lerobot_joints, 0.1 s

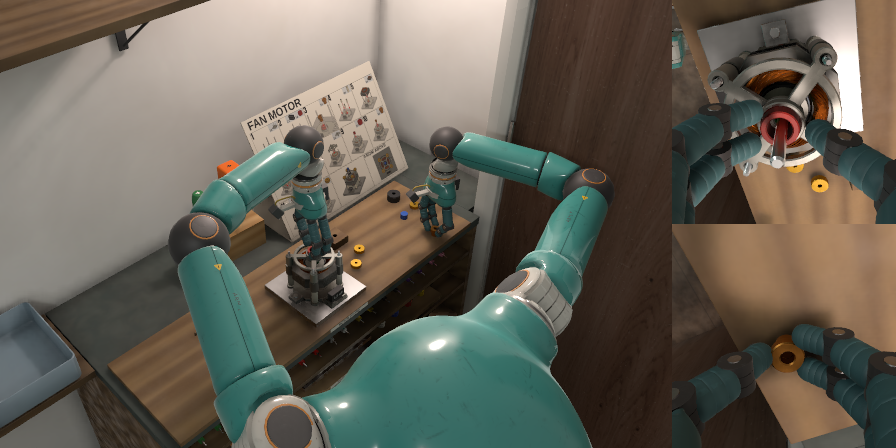R joints 74 91 -40 100 93 -91 37, 500 -412 37, 3 0 -100, 99 -13 3, 13, tips 0 -15 145, 12 13 147, -12 16 146. L joints 138 27 -87 68 -64 90 66, 509 -82 141, -5 0 -100, 100 -6 -5, 26, tips 0 22 145, 12 -21 147, -12 -22 146. Torso joints 369. Base. Camera -371 440 1046, 64 -42 -64, -56 -83 -1
{"right_j1.pos": 73.8, "right_j2.pos": 91.3, "right_j3.pos": -40.5, "right_j4.pos": 100.2, "right_j5.pos": 93.1, "right_j6.pos": -90.5, "right_j7.pos": 37.3, "right_grip.pos": 10, "right_thumb_x.pos": 0.0, "right_thumb_y.pos": -15.4, "right_thumb_z.pos": 145.4, "right_index_x.pos": 11.5, "right_index_y.pos": 13.2, "right_index_z.pos": 147.0, "right_middle_x.pos": -11.5, "right_middle_y.pos": 15.6, "right_middle_z.pos": 146.4, "left_j1.pos": 137.8, "left_j2.pos": 27.3, "left_j3.pos": -87.0, "left_j4.pos": 68.3, "left_j5.pos": -64.4, "left_j6.pos": 90.1, "left_j7.pos": 65.7, "left_grip.pos": 21, "left_thumb_x.pos": 0.0, "left_thumb_y.pos": 22.1, "left_thumb_z.pos": 145.2, "left_index_x.pos": 11.5, "left_index_y.pos": -21.0, "left_index_z.pos": 146.7, "left_middle_x.pos": -11.5, "left_middle_y.pos": -21.7, "left_middle_z.pos": 146.5, "t1.pos": 369.1, "forward.pos": 0.0, "left.pos": 0.0, "turn_left.pos": 0.0}

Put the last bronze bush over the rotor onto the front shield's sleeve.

{"right_j1.pos": 75.3, "right_j2.pos": 91.0, "right_j3.pos": -40.0, "right_j4.pos": 100.5, "right_j5.pos": 93.5, "right_j6.pos": -92.3, "right_j7.pos": 38.3, "right_grip.pos": 0, "right_thumb_x.pos": 0.0, "right_thumb_y.pos": -8.8, "right_thumb_z.pos": 143.2, "right_index_x.pos": 11.5, "right_index_y.pos": 10.2, "right_index_z.pos": 145.8, "right_middle_x.pos": -11.5, "right_middle_y.pos": 8.8, "right_middle_z.pos": 144.5, "left_j1.pos": 138.2, "left_j2.pos": 27.3, "left_j3.pos": -86.8, "left_j4.pos": 68.0, "left_j5.pos": -64.2, "left_j6.pos": 90.6, "left_j7.pos": 65.5, "left_grip.pos": 22, "left_thumb_x.pos": 0.0, "left_thumb_y.pos": 21.9, "left_thumb_z.pos": 145.2, "left_index_x.pos": 11.5, "left_index_y.pos": -21.8, "left_index_z.pos": 146.6, "left_middle_x.pos": -11.5, "left_middle_y.pos": -21.9, "left_middle_z.pos": 146.4, "t1.pos": 369.1, "forward.pos": 0.0, "left.pos": 0.0, "turn_left.pos": 0.0}
